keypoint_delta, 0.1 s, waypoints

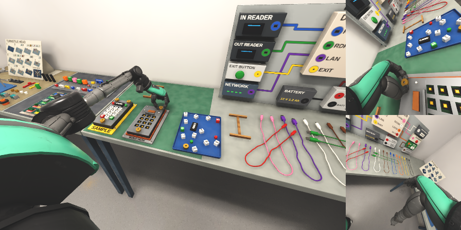R 478 143 -78, -1 100 0, 79 1 61, 96, tips 15 -12 123, 21 106 124, 4 106 125, -13 107 122, -28 104 102. L -79 458 617, 0 100 0, -98 0 -21, 13, tips 14 -32 123, 24 -60 125, 6 -62 125, -10 -43 56, -22 -42 51. Base. Camera 505, -2 64 77, 100 3 0

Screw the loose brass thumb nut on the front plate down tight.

R500500501501500498500501498 L500500500512500508487500493t502484495i498509497m500508497r500501500l501501500 B500501500
